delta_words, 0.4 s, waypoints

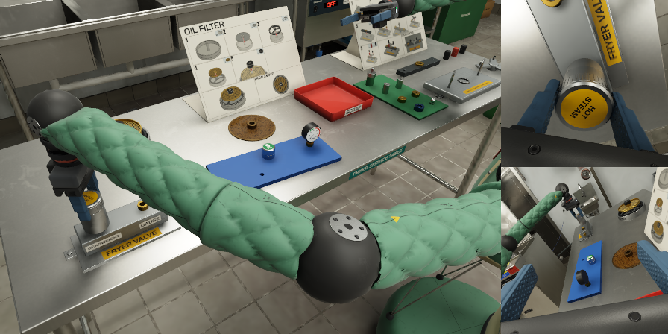R 339 377 1190, -79 7 -61, -56 31 77, 110. L -324 541 545, 0 100 0, 1 0 -100, 54. Base. Camera 657, 0 63 78, 100 -1 0

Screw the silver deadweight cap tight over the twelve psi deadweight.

R right 1 tipaway 0 L right 1 near 1 cw 17 open 11
